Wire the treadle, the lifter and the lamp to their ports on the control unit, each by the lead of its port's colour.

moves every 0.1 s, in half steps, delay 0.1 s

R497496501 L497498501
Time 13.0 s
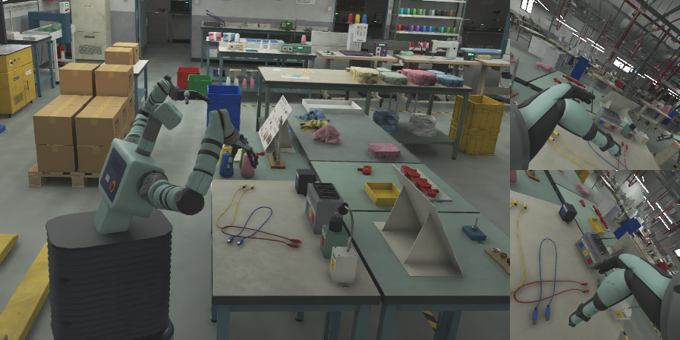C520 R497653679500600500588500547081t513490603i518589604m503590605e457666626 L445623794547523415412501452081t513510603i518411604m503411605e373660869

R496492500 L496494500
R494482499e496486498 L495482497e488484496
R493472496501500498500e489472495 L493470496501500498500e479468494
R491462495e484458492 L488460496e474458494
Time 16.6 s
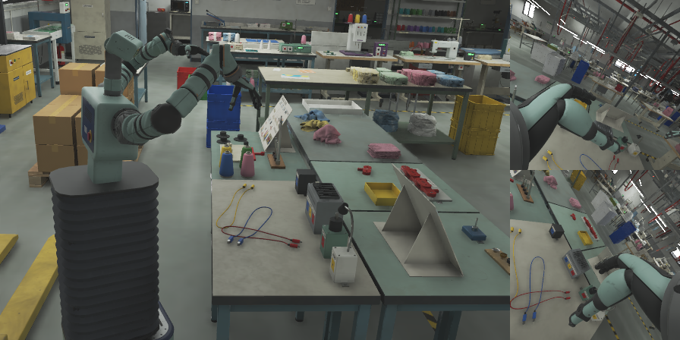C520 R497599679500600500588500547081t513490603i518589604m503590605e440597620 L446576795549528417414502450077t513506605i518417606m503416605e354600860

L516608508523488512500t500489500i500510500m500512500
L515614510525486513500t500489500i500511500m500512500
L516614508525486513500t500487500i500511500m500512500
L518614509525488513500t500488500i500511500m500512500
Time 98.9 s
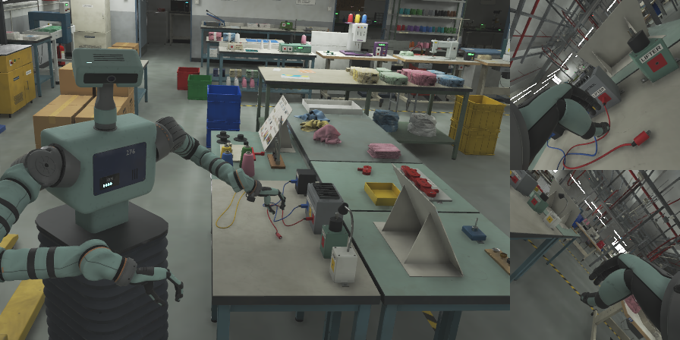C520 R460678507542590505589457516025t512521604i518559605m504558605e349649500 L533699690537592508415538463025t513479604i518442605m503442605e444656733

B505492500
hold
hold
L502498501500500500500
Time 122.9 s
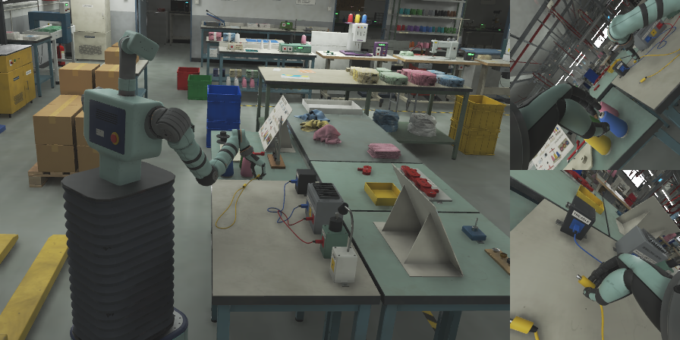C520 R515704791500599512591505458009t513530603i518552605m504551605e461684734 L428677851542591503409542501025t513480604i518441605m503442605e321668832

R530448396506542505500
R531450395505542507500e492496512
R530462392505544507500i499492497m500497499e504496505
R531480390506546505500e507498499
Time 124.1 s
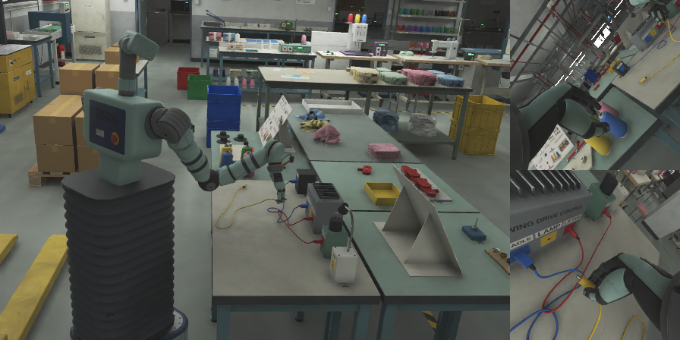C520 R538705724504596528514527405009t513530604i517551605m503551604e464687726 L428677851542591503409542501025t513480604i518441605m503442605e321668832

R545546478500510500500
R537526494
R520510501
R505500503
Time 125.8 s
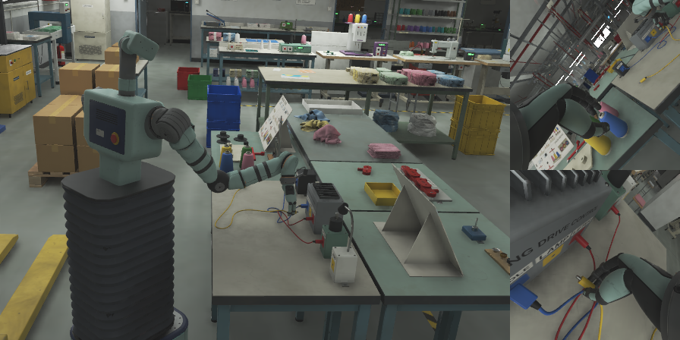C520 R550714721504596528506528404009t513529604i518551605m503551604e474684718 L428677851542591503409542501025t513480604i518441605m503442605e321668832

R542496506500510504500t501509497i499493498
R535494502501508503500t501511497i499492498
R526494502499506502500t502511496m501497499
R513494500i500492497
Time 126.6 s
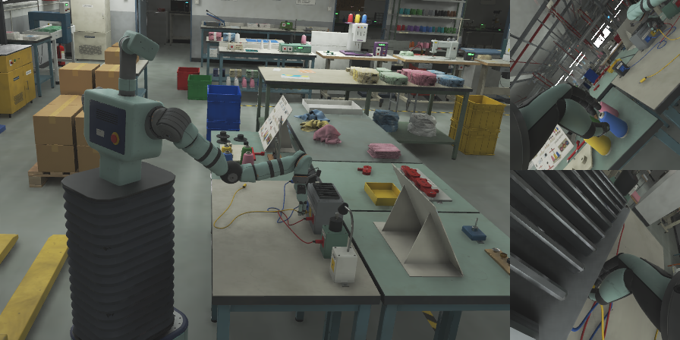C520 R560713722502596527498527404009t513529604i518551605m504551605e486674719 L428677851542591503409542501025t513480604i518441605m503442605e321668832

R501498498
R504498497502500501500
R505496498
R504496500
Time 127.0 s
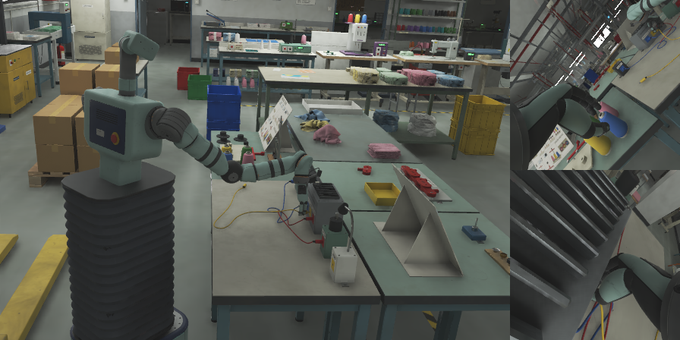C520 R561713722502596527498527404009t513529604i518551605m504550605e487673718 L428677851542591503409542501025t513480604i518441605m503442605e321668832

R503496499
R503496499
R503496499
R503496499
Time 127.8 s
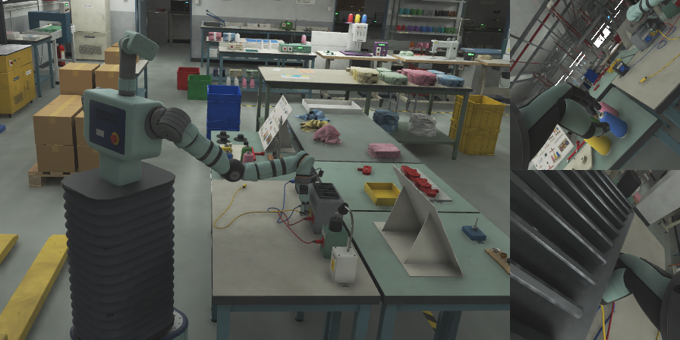C520 R562714722502596527498527404009t513529604i518551605m503551605e488672718 L428677851542591503409542501025t513480604i518441605m503442605e321668832

hold
hold
R502496501t504523490i499483493m501492497
R504496502t507538476i498473485m501486493
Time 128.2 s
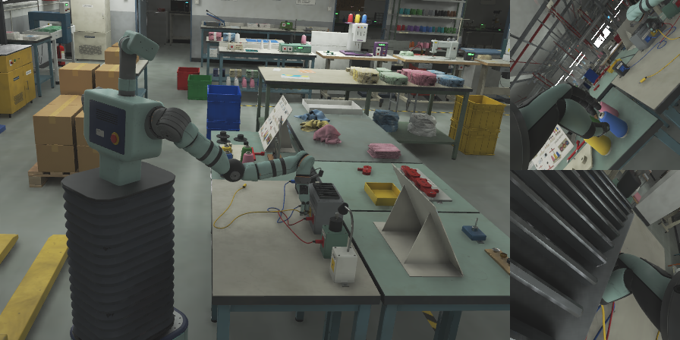C520 R562713722502596527498527404008t513530604i518551605m503551604e488672718 L428677851542591503409542501025t513480604i518441605m503442605e321668832

R504496502t509544466i498467479m501482491
R505496503m500482490
R509498505t509543466i498466478
R511498505
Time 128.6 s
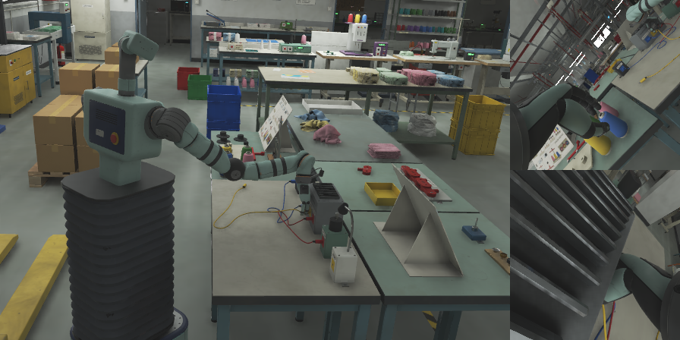C520 R563713723502596527498527404006t512532603i518551605m503550604e489671718 L428677851542591503409542501025t513480604i518441605m503442605e321668832

R511496505
R511496505
R511498505
Rt509542465i498467479m500482490
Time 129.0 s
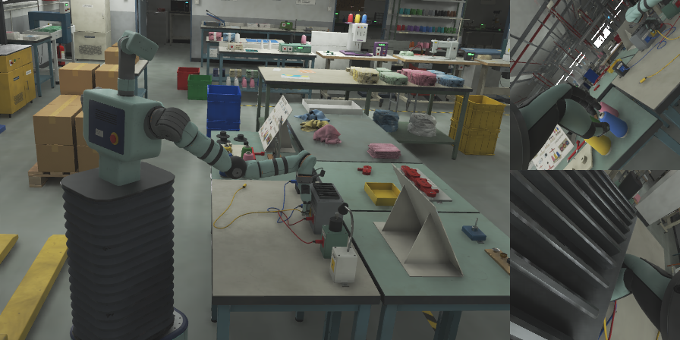C520 R564713723502596527498527404006t512533603i518551605m504551605e491669718 L427677851542590503409542501025t513480604i518441605m503442605e321668832

hold
hold
R504498502
R496498498
R495498497
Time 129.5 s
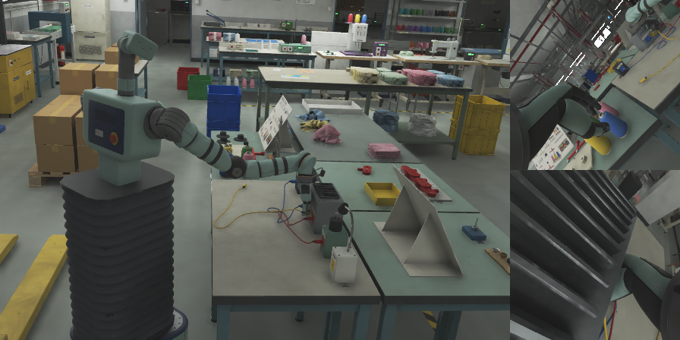C520 R564713723502596527498527404006t513533603i518552605m504551605e491669718 L427677851542591503409542501025t513480604i518441605m503442605e321668832

hold
hold
R496498498t506535476i498473486m500486493
Rt501514495i499490497m500495498
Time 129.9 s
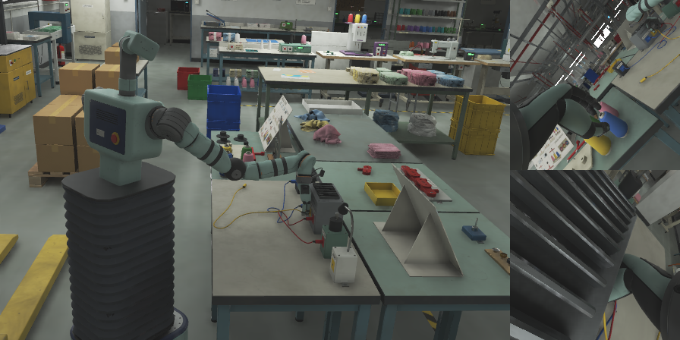C520 R563713723502596527498527404006t513533603i519551605m504551605e490670718 L428677851542591503409542501025t513480604i518441605m503442605e321668832

Rt500499500i500501500m500501500
Rt500499500i500501500m500501500
Rt500499500i500502500m500502500
Rt500499500i500502500m500502500
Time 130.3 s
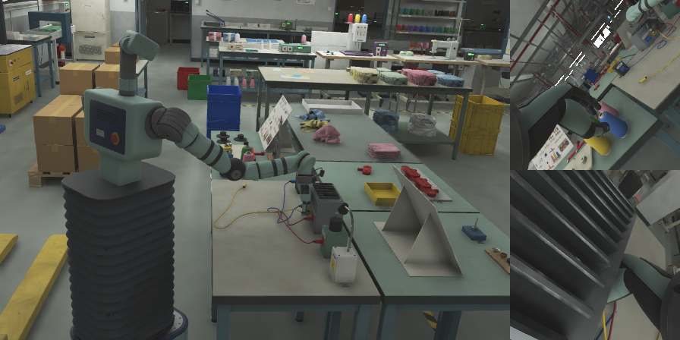C520 R563713723502596528498528404010t514530603i518553605m504552605e489670718 L428677851542591503409542501025t513480604i518441605m503442605e321668832

Rt499494500i500505500m500506500
Rt499490500i500506500m500507500
Ri499504500m500504500
Rt500495501i499500500
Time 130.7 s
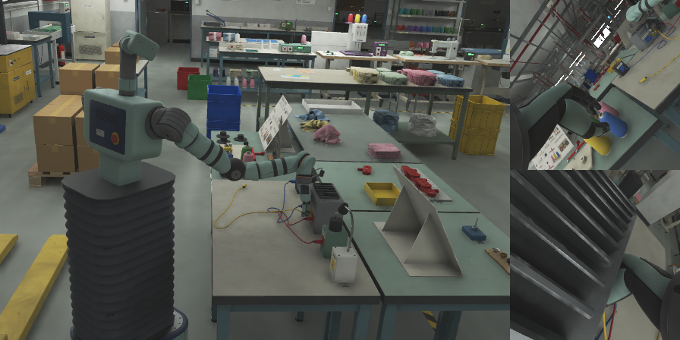C520 R563714723502596528498528404022t513524604i518559606m504558605e489671718 L428677851542591503409542501025t513480604i518441605m503442605e321668832

R496492498m499499500
R492474494i500499500
R483456489e490510506
R454446497499494497500e462528526
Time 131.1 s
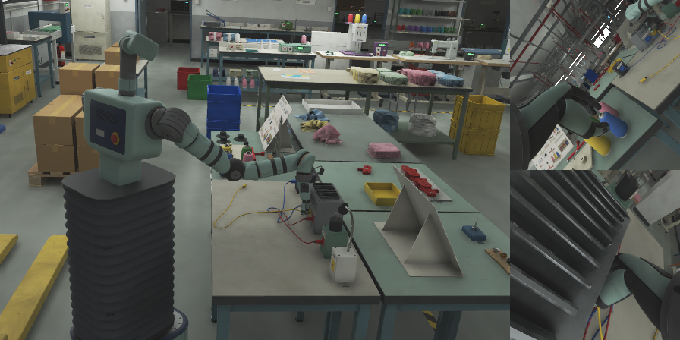C520 R562710722502596528498528404025t513520605i518558606m503558605e489671719 L428677851542591503409542501025t513480604i518441605m503442605e321668832

R427444512499486493500
R416460545497476487500
R421482581497464485500
R429492601497458483500e423542515
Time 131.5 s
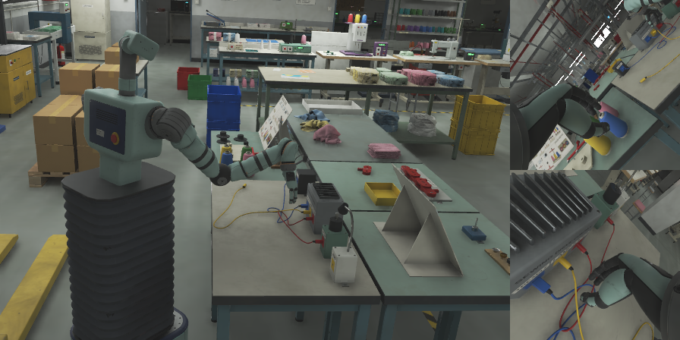C520 R547701728506596527514526405025t513520605i518558606m503558605e476680726 L428677851542591503409542501025t513480604i518441605m503442605e321668832

R432496607498456481500e431538499
R433498605499454479500e439532491
R433498605499454479500e451526486
R435498606498454481500e463520484
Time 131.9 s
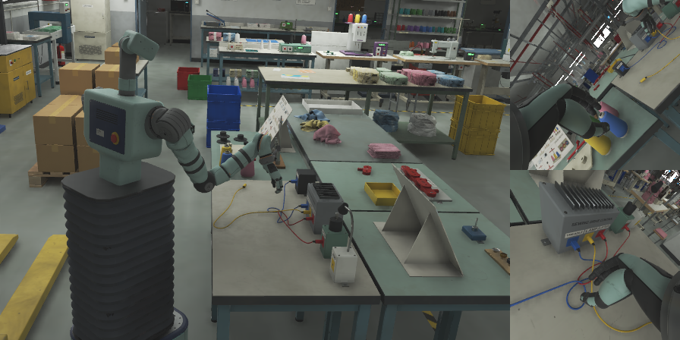C520 R532700751512595528549519415025t513520605i518558606m503558605e460688726 L428677851542591503409542501025t513480604i518441605m503442605e321668832

R434498608498454481500e474516485
R434498608499454479500e483512485
R433498605499454479500e494508486
R434498603501454480500e505502491
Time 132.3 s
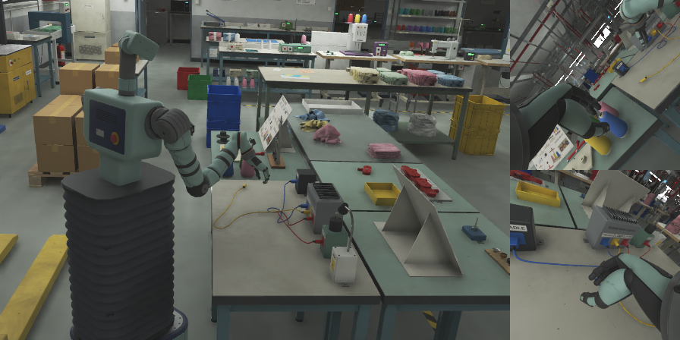C520 R518700775517594531577507436025t513520605i518558606m503558605e453692723 L428677851542591503409542501025t513480604i518441605m503442605e321668832

R436498604501454480500e513496497
R438498599500458482500e520492506
R443500590499460484500e521490511
R456498569500468487500e520490510
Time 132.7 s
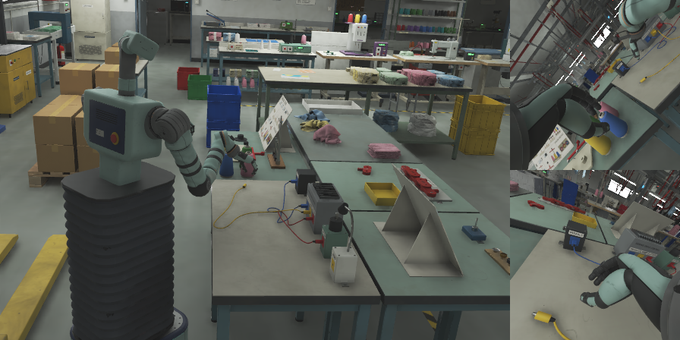C520 R504700797519591536593494464025t513520605i518558606m503558605e455692723 L428678851542591503409542501025t513480604i518441605m503442605e321668832

R469498547500478491500
R484498523502488496500
hold
hold
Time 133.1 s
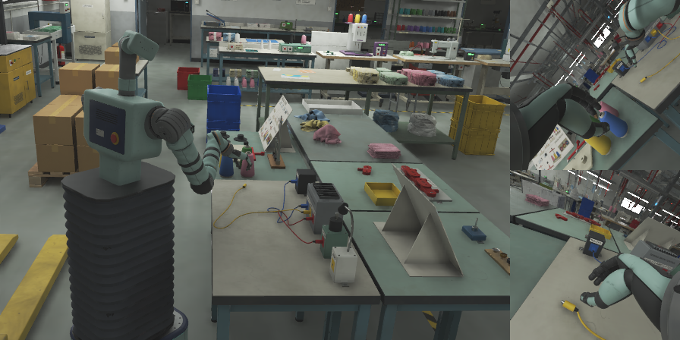C520 R498700806520590538597488477025t513520605i518558606m503558605e458690725 L428677851542591503409542501025t513480604i518441605m503442605e321668832

hold
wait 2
R502496496
hold
R502498496
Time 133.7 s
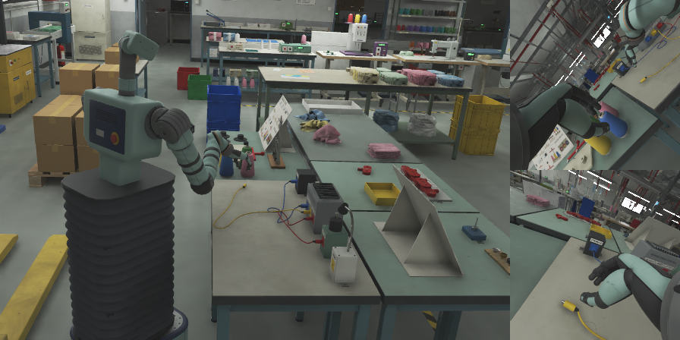C520 R498700806519590539597489477025t513520605i518558606m503558605e458690725 L428677851542591503409542501025t513480604i518441605m503442605e321668832

hold
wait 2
R502508501495500502500
R504520505487500507500
R507532508480500512500
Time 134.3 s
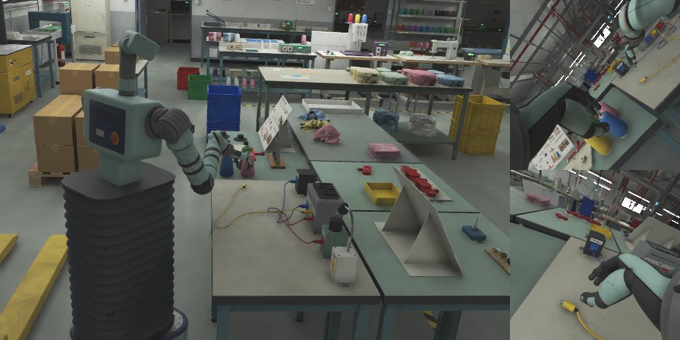C520 R499701806519591537597489478025t513520605i518558606m503558605e458690725 L428677851542591503409542501025t513480604i518441605m503442605e321668832

R508542511475500514500
R507552513471500517500
R507556513470498519500
R507556508478500513500e515474532
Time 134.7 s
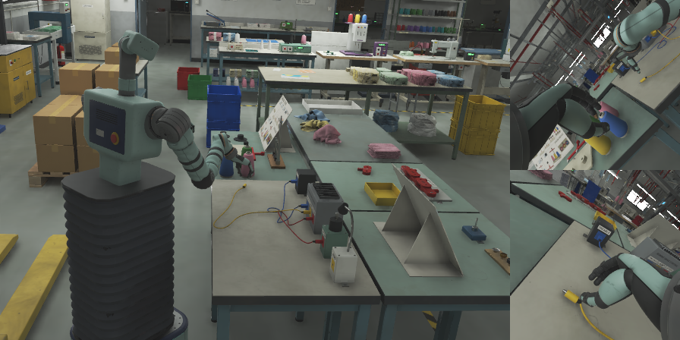C520 R500711809509598519598495479025t513520605i518558606m503558605e458686733 L428677851542591503409542501025t513480604i518441605m503442605e321668832

R504552505487500507500e515480519
R503540499494500504500e509490509
R502526496499500502500
R500512496
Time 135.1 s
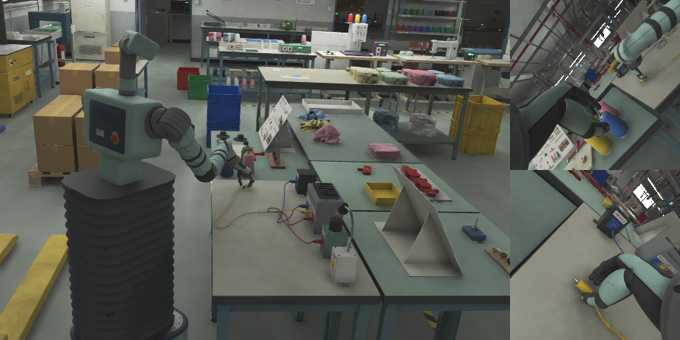C520 R501723810502600506598499479025t513520605i518558606m503558605e460682738 L428677851542591503409542501025t513480604i518441605m503442605e321668832

hold
Rm500501501
R501506498
hold
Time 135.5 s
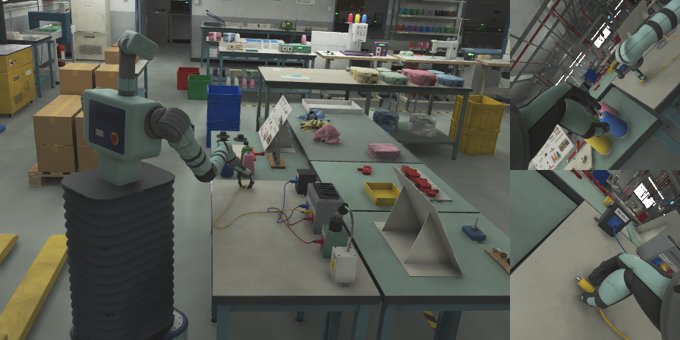C520 R501724810502600507598500479025t513521604i518558606m503557605e460682738 L427677851542591503409542501025t513480604i518441605m503442605e321668832

Rt500503500i500496500m500499501
R499506497t500505500i500494500m500493501
Rm500496501
Rt500505500i500494500m500495500
R497506496t500505500i500495500m500495500
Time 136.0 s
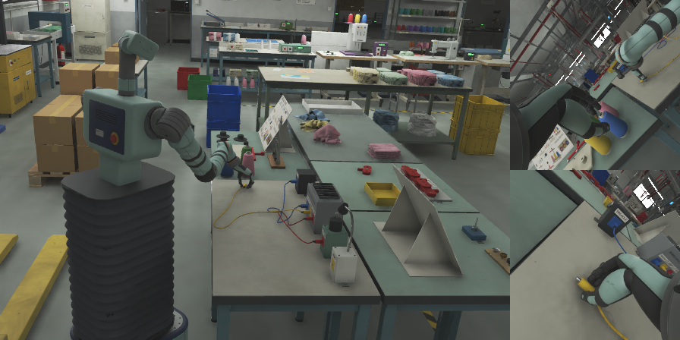C520 R501724810502600507598499480018t513523605i518553606m503554605e460682738 L428677851542591503409542501025t513480604i518441605m503442605e321668832

Rt500506500
Rm500496501
Rt500504499i500496499m500501500
Rt500509497i499493497m500500499
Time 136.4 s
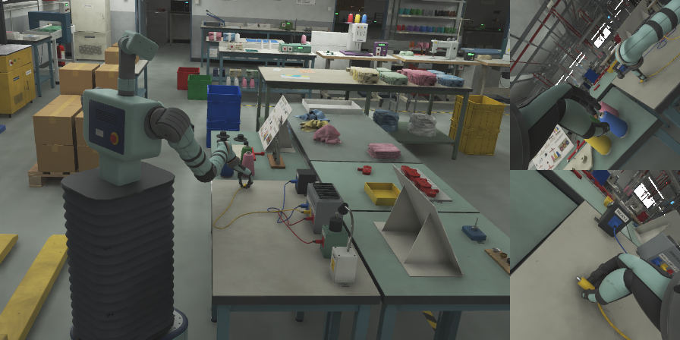C520 R501724810502600507598500480012t513525605i518550606m503550605e460682738 L427677851542591503409542501025t513480604i518441605m503442605e321668832

Rt501514495i499490496m500499498
Rm501498499
Rt501515495m501497499
Ri500491497
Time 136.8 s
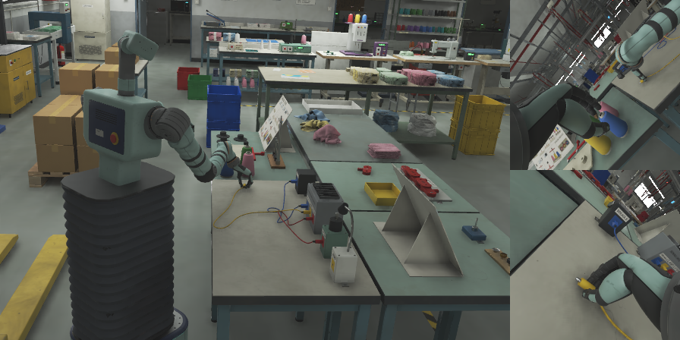C520 R500724810501600507598500480010t513527604i517548605m503550604e460682738 L427677851542591503409542501025t513480604i518441605m503442605e321668832

Rm500497499
hold
hold
R502502496
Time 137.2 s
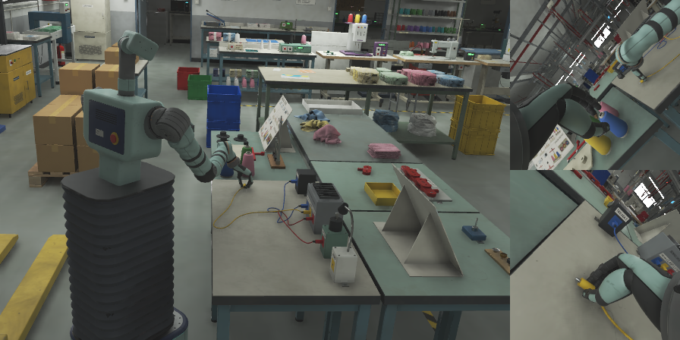C520 R501724810502600507598500480009t513527604i518548605m504549604e460682738 L427677851542591503409542501025t513480604i518441605m503442605e321668832

R503486495
R502464492
R505438478501504498500t503509498i499493498m500498500
R508424457503512495500m500498499
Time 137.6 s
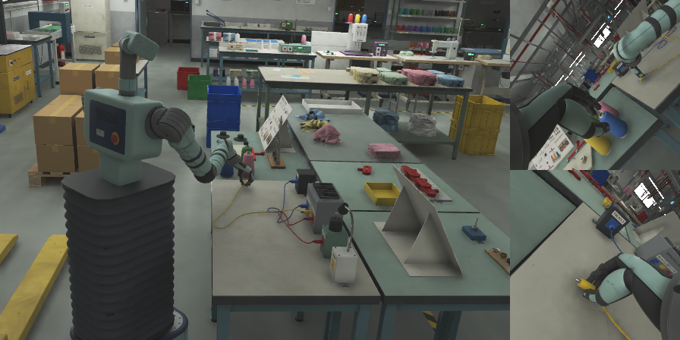C520 R501719809502600507598500479009t512527604i519548605m504550604e460683738 L428678851542591503409542501025t513480604i518441605m503442605e321668832

R514430429504520493500t503511497i499492497m500497499
R521442405505524491500t503512496i499490496e482528460
R527450395505528489500t502513496e485528454
R529454391505530489500e481524459
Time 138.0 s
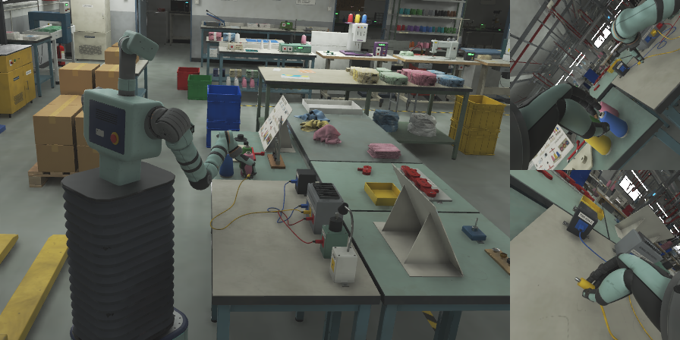C520 R505705792508599510593496465009t513527604i519548606m503549604e455688731 L427677851542591503409542501025t513480604i518441605m503442605e321668832

R526456392505530491500e480520465
R525456394505528491500t503513496e484516469
R525456398503528490500e489514472
R521460405503526490500
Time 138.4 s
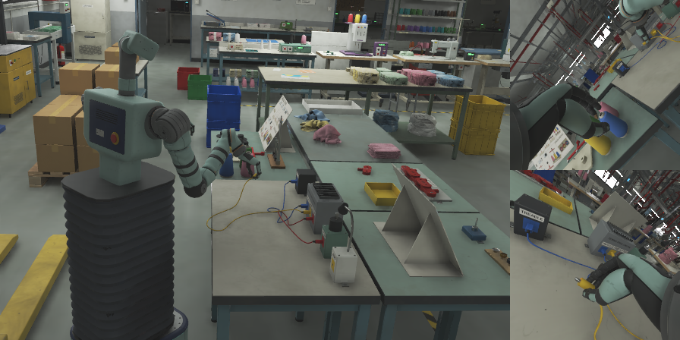C520 R512696769517598512583492445009t513527604i519548606m503549604e451693723 L428677851542591503409542501025t513480604i518441605m503442605e321668832

R518470426504520493500
R513478448503514495500
R506486471499508497500t503511497i498491497
R501494489498504499500t503509497i498492497
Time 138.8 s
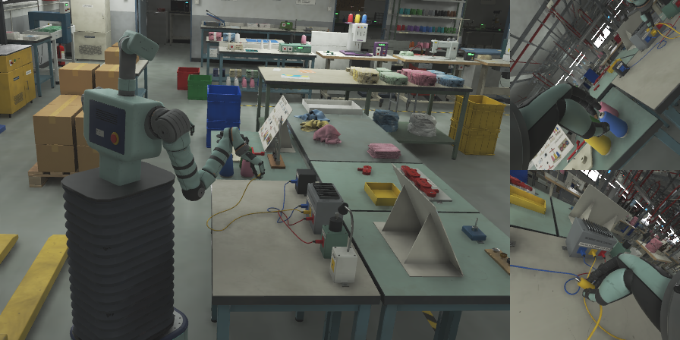C520 R515690756523596512575490435009t513527604i519548606m503549604e450695719 L428677851542591503409542501025t513480604i518441605m503442605e321668832

Rm500498499
hold
Rt501509497i500492497
B497495496
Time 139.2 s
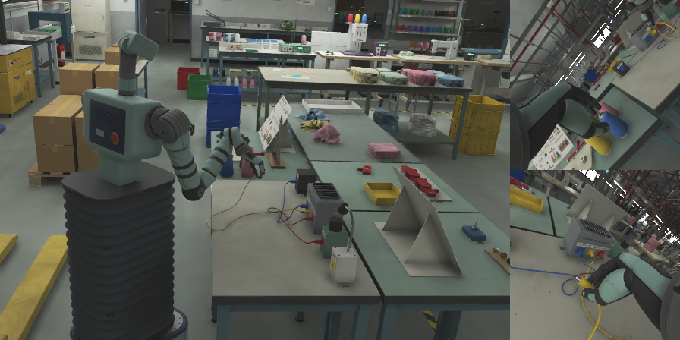C520 R515690755524597511574490434009t514527604i517548606m503549604e450695719 L428677851542591503409542501025t513480604i518441605m503442605e321668832

B492484487
B485472476
B479462467
B475455460
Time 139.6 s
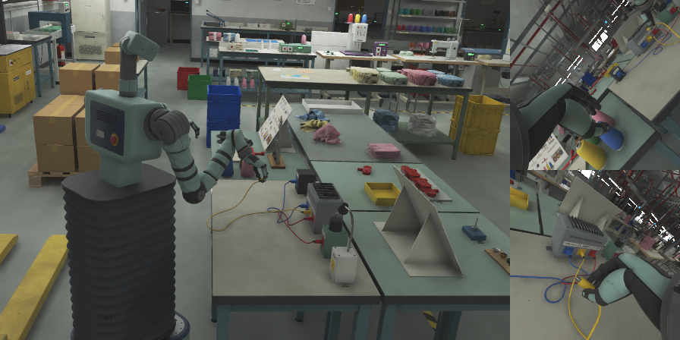C520 R520690740524597510571489430009t514527604i518548606m503549604e452695709 L437678841543590500410543505025t513480604i518441605m503442605e328668828

B472450456
R497496501 B471449456
B473452458
B477458463
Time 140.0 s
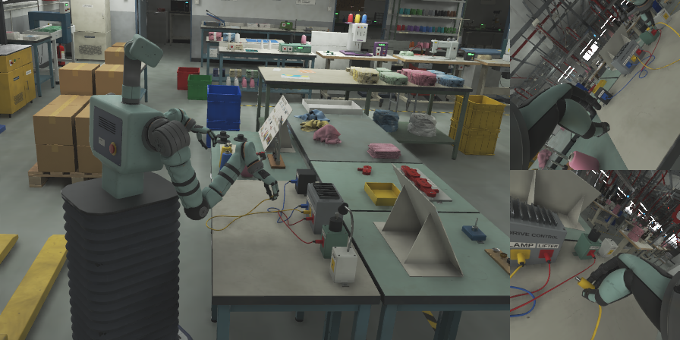C520 R529690696525597507561490421009t514527604i518548606m503549604e457695677 L461677806542591496411542518025t513480604i518441605m503442605e350668810

B481466470
B487477480
B494489491
hold
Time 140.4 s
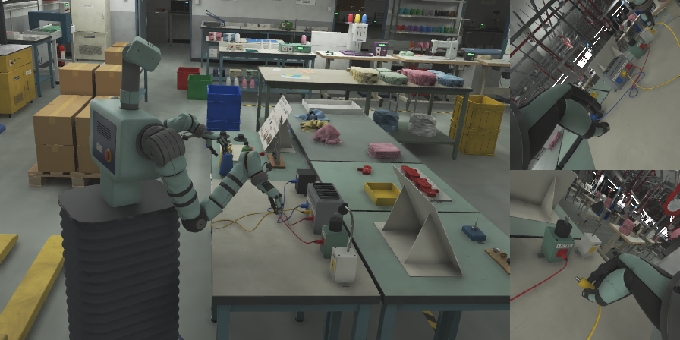C520 R531690669526597505554490417009t514527604i518548606m503549604e458694654 L472677784541591493413542525025t513480604i518441605m503442605e364668796

hold
hold
hold
hold
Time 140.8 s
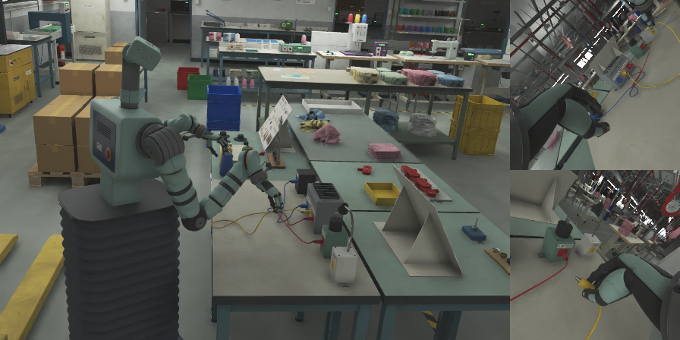C520 R531690671526597504554489417009t514527604i518548606m503549604e458694653 L472678787542591492413542524025t513480604i518441605m503442605e364668796

hold
hold
hold
hold
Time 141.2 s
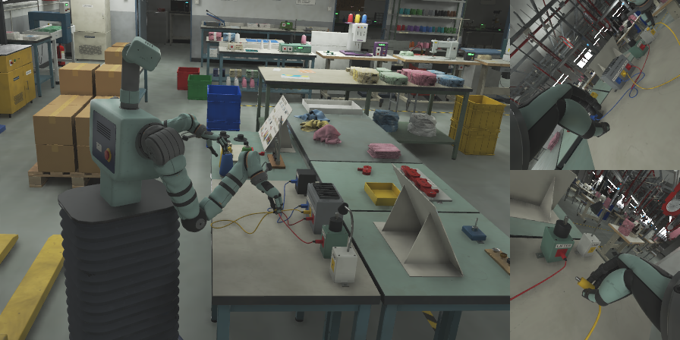C520 R531690670526597505554490417009t514527604i518548606m503549604e458694652 L472677786542591492413542524025t513480604i518441605m503442605e364668796

hold
R504502479499506502500
R510508458498512504500
R518514435495516504500
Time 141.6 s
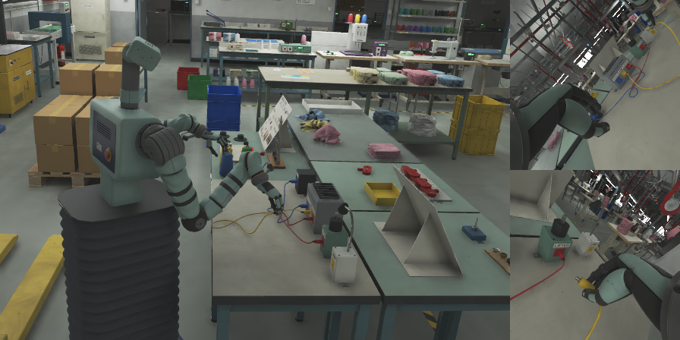C520 R532691668525597503552490415009t514527604i518548606m503549604e458694652 L472677786542591492413542524025t513480604i518441605m503442605e364668796

R524518418495522506500t501509498
R528522406495526506500e522498466
R529524398492528507500e527496460
R529526396492530507500t501512497i499491497m500497499e528494463
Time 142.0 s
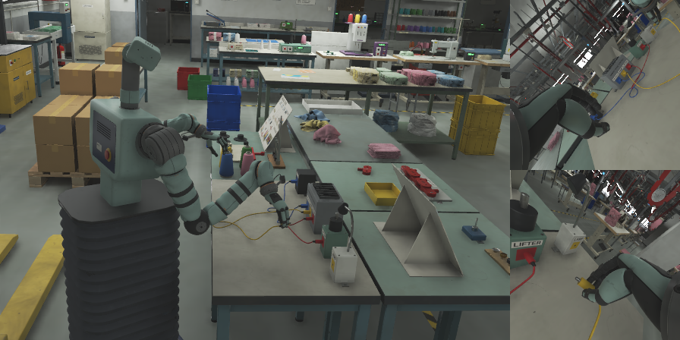C520 R538696649520598495537488408009t513527604i518548606m503549604e461694647 L472677786542591492413542524025t513480604i518441605m503442605e364668796

R529526396492530507500t501513496i499490496m500497498e530490464
R531528399494528508500e533488461
R535532405495526506500e538484461
R543546430494520504500e539480464
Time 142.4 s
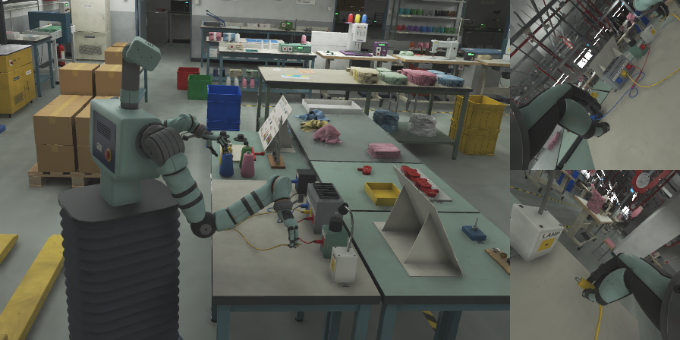C520 R545703626512598487516485402009t513527604i518548606m503548604e468693639 L472677786542591492413542524025t513480604i518441605m503442605e364668796

R550554460496512503500e540476471
R545542482497506501500e539478482
R535524498
R521510504
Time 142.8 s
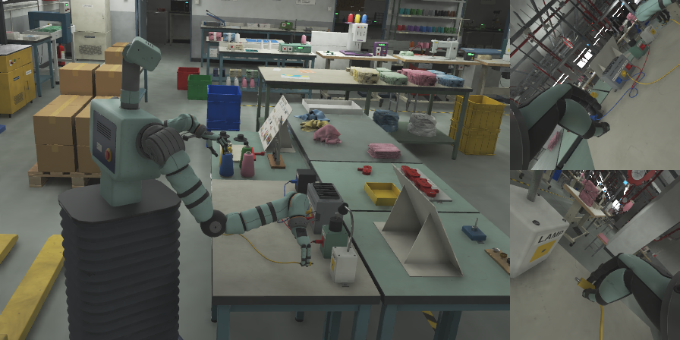C520 R555713618508598483508482402009t513527604i518548605m503548604e477688632 L472678786542591492413542524025t513480604i518441605m503442605e364668796

hold
Rt502510497i499491497
Rt502508498i499493498m501498500
Ri499493497
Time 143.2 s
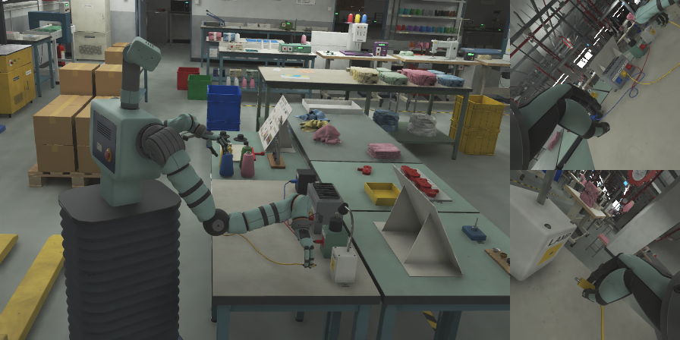C520 R557714619508598483508482402009t513527604i518548606m503548604e479687632 L472677786542591492413542524025t513480604i518441605m503442605e364668796

hold
Rm500498499
hold
hold
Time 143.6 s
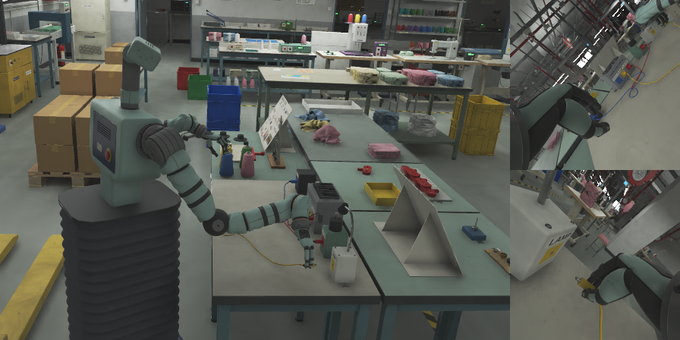C520 R557714619508598483508482402009t513527605i518548605m504548604e479687632 L472677786542591492413542524025t513480604i518441605m503442605e364668796

hold
hold
R497496501
hold
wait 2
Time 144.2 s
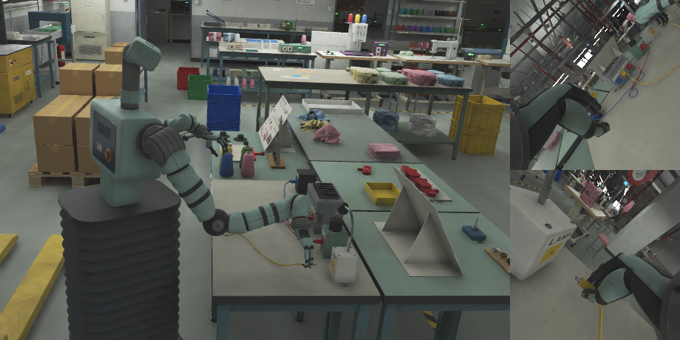C520 R557714619508598483508482402009t513527605i518548605m503548604e479687632 L472677786542591492413542524025t513480604i518441605m503442605e364668796

R513496500501502498500
R529496501501506498500
R538496501501508498500t501510497
R542494501501508498500t501511496i500492497
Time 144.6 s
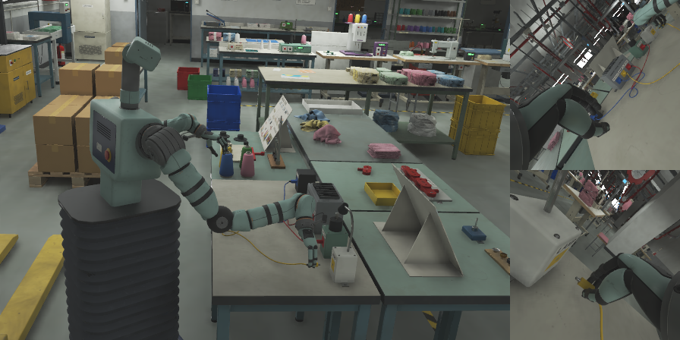C520 R561714619508598483505483402009t513527605i518548605m503548604e482684633 L472677786542591492413542524025t513480604i518441605m503442605e364668796

R535494502499506497500t501513496i500491497m500497498
R527494500500506496500
R513494500
Rt501508498i499493498m500498499
